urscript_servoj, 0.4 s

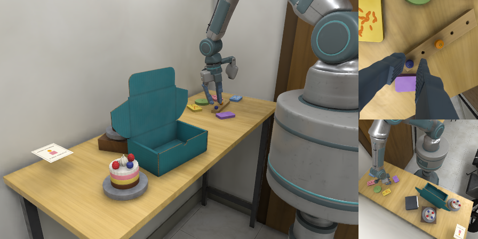R joints 8 49 103 -19 33 -145, 548 -117 53, -10 -16 -98, -45 -87 19, 24. Torso joints 248. Camera -242 799 434, 70 -61 -37, -65 -76 1
servoj([0.1405, 0.8555, 1.7960, -0.3255, 0.5843, -2.5262])
rq_move(186)
set_torso([0.248])

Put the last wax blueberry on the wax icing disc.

servoj([0.1384, 0.8828, 1.7909, -0.3361, 0.5638, -2.5112])
